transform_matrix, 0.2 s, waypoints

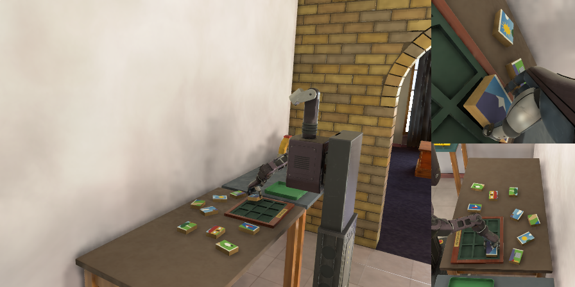R 436 -307 43, -7 -28 -96, 99 5 -9, 37, tips 13 5 105, 13 71 106, 5 38 53, -8 35 47, -18 35 43. Base. Camera -388 1450 767, 52 -83 -21, -84 -54 3
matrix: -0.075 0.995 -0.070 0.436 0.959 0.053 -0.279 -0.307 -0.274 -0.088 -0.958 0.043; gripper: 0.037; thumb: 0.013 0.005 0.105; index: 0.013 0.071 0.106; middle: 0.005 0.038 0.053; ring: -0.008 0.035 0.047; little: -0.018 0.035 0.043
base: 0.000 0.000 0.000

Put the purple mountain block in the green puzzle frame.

matrix: -0.074 0.995 -0.067 0.438 0.960 0.053 -0.275 -0.307 -0.270 -0.085 -0.959 0.039; gripper: 0.021; thumb: 0.013 0.018 0.104; index: 0.014 0.059 0.105; little: -0.018 0.034 0.044
